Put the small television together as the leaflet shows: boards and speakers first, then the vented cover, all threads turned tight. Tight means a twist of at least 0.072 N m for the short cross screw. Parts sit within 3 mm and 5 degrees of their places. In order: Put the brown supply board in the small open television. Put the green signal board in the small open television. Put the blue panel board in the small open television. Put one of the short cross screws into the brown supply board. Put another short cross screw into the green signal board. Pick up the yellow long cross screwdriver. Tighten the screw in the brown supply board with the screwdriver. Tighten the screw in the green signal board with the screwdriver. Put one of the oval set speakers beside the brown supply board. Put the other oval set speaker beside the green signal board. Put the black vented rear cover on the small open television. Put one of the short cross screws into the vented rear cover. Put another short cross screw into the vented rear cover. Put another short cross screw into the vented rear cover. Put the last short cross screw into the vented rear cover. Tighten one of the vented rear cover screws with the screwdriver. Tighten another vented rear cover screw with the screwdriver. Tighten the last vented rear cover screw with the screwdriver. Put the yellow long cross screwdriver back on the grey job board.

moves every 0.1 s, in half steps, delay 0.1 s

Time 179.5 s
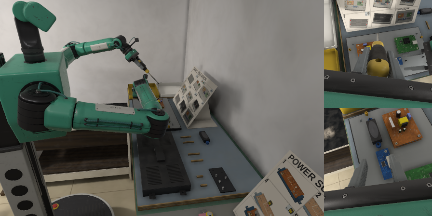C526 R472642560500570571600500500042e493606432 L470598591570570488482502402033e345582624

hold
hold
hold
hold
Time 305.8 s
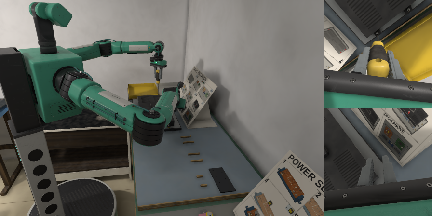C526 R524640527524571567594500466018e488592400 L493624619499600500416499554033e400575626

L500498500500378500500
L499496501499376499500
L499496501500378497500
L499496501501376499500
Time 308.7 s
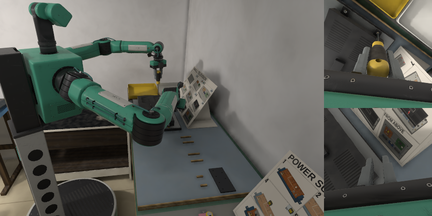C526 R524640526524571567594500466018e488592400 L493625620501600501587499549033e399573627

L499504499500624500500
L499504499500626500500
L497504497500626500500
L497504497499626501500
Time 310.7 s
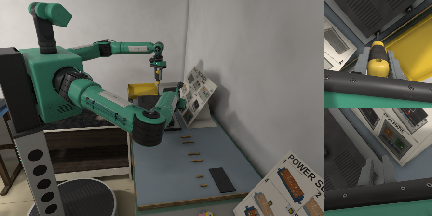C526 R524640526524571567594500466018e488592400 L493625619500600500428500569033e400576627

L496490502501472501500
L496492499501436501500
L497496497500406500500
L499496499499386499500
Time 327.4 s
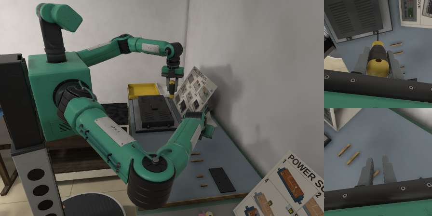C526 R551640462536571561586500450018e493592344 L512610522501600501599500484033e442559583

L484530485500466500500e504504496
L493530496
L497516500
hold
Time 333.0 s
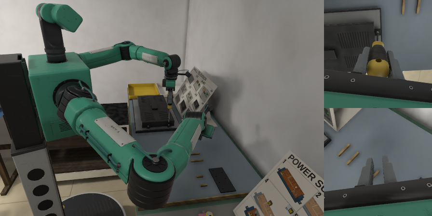C526 R551640462536571561586500450018e493592344 L511624519500600499504499400033e444569584

L496498502500376500500
L496498502500376500500
L494498503500376500500
L493498502500376500500
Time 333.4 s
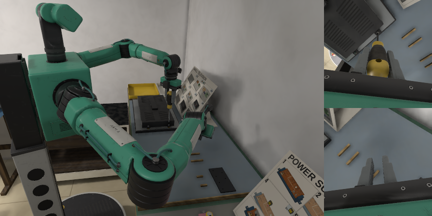C526 R551640462536571561586500450018e493592344 L510624519500600500581500441033e443566584

L494496500500384500500
L497496500500426500500
L497498500500470500500
hold
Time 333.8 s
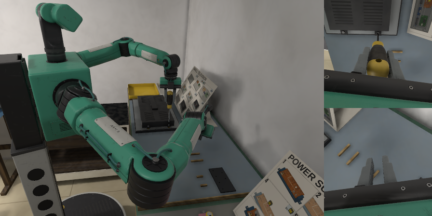C526 R551640462536571561586500450018e493592344 L510624519500600500600500503033e443563584

hold
L496506502
L497514500500506500500
L497510500500532500500
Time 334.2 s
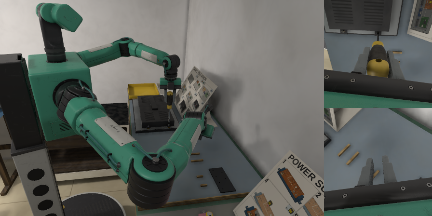C526 R551640462536571561586500450018e493592344 L510625519500600500600500504033e443564584

L497504500500566500500
L499506501500596500500
L500506500500616500500
L499506499500624500500
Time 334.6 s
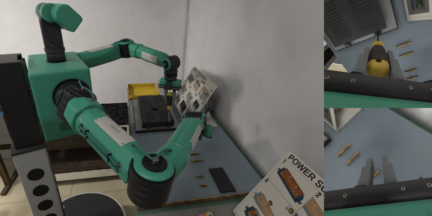C526 R551640462536571561586500450018e493592344 L510625519501600500589500454033e443566584

L497506497500626500500e506516497
L497506497500626500500
L496506499499626501500
L496506499499626501500
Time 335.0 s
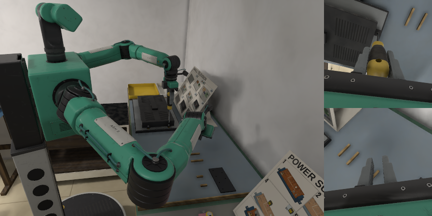C526 R551640462536571561586500450018e493592344 L511625519501600500519500402033e444568584

L496506499499624501500
L493506499500626503500
L493506499500626503500
L493506499500626503500
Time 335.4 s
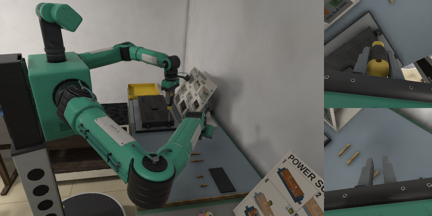C526 R551640462536571561586500450018e493592344 L510625518501600500436500424033e444571584

L492506500500626503500
L492506500500626503500
L493506502500626503500
L493506502502626504500
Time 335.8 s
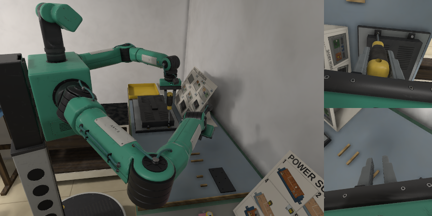C526 R551640462536571561586500450018e493592344 L510625518501600500400501503033e444573585

L493506502502626504500
L493506504501626501500
L493506504501624501500
L496506504501626501500
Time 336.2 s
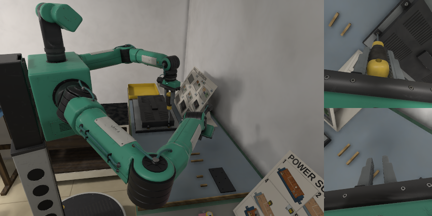C526 R551640462536571561586500450018e493592344 L509625518501600500440501580033e444575585

L496506504503618503500
L497498503503576503500
L496492502501524501500
L496490502501472501500
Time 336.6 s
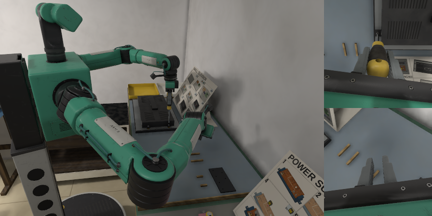C526 R551640462536571561586500450018e493592344 L510625519500600500502500600033e444576585

L496492502500436500500e501486496
L496496499500406500500
L497496497500386500500
L499498499500378500500
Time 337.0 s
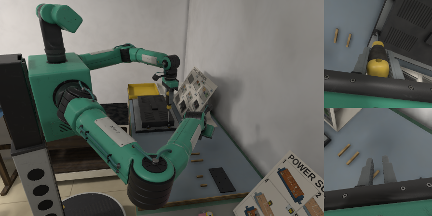C526 R551640462536570561586500450018e493592344 L509624519499600501452499588033e444573584

L499498499499376499500
L499498499499376499500
L499498499499376499500
L500498500499376499500
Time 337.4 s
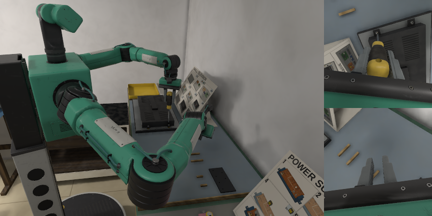C526 R551640462536571561586500450018e493592344 L510624518499600500402499518033e444572584

L499496501500376500500
L499496501500376500500
L499498501500376500500
L500498503500376500500
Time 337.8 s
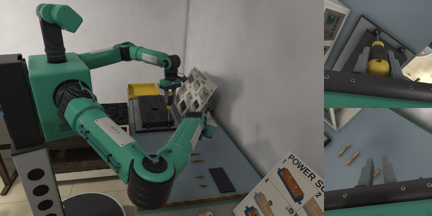C526 R551640462536571561586500450018e493592344 L510624518500600499424499435033e444571584

L499498504500374500500
L497498503500374500500
L497498503501376499500e500484497
L497496503501376499500
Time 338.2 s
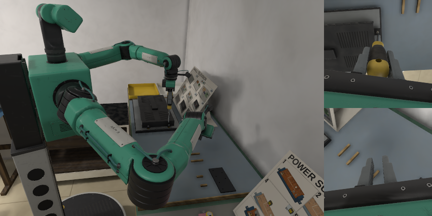C526 R551640462536571561586500450018e493592344 L510624519500600499505499400033e444569584

L497496503499376499500
L496498502499376499500
L496498502500376500500
L496498502500376500500e500478492
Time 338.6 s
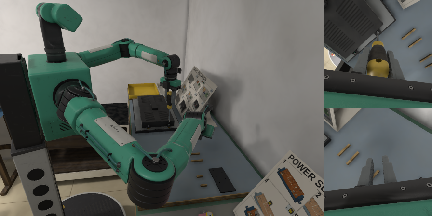C526 R551640462536571561586500450018e493592344 L510624519501600500581499441033e443565584

L494498503500384500500
L496496502500426500500
hold
hold
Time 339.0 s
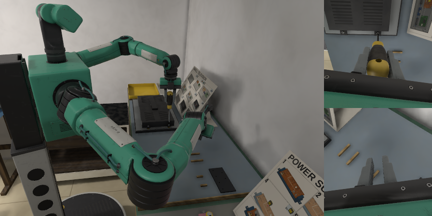C526 R551640462536571561586500450018e493592344 L510624519500600501600500503033e443561583

L496498502499500499500
hold
hold
L497506500
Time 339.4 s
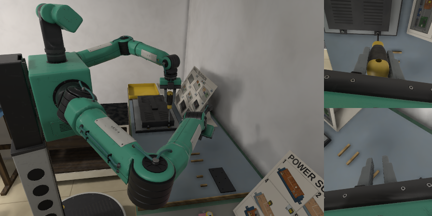C526 R551640462536571561586500450018e493592344 L510624519501600500600499504033e443561584

L497512500500504500500
L497510500500532500500
L497506500500566500500
L499506501500596500500
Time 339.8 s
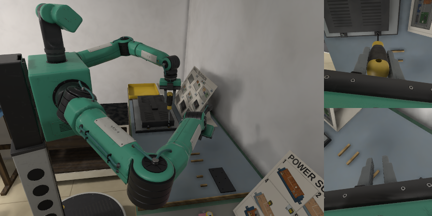C526 R551640462536571561586500450018e493592344 L510625519501600500599499489033e443562583

L499506501500614500500
L499506501500624500500
L499506499500626500500
L499506499501626501500
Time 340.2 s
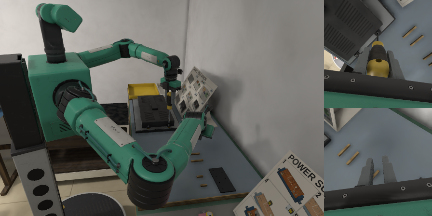C526 R551640462536571561586500450018e493592344 L510625519501600500560499420033e443566584

L499506499501626501500
L496506499500626500500
L494506500500626500500
L496506499500626500500
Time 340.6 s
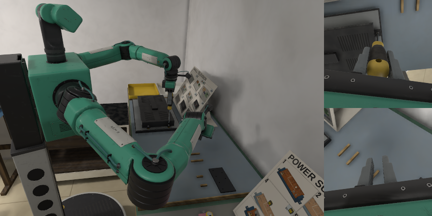C526 R551640462536571561586500450018e493592344 L511625519501600500475500403033e444569584

L496506499500626503500
L496506499501624501500
L494506500500626500500e504512498
L494506500499626501500
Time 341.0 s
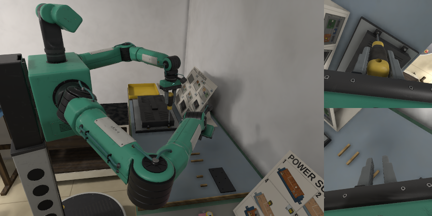C526 R551640462536571561586500450018e493592344 L510625518500600500409500459033e444571584

L494506500499626501500
L494506500501626501500
L494506500501626501500
L494506503499626501500
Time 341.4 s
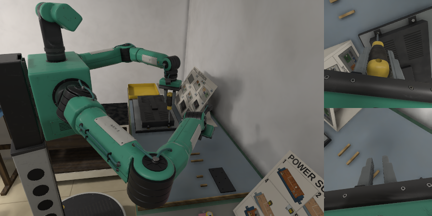C526 R551640462536571561586500450018e493592344 L510625518500600501411500546033e445573584

L494508503499624501500
L494508503499626501500
L494506503501618501500
L496500502501576501500
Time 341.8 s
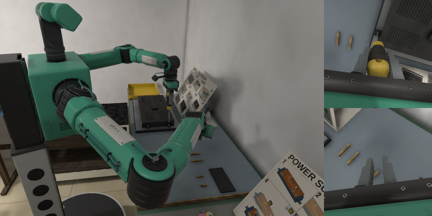C526 R551640462536571561586500450018e493592344 L510625519500600500480500598033e445574584

L496492502500524500500
L497490500499472501500
L496492499500436500500
L496496499500406500500
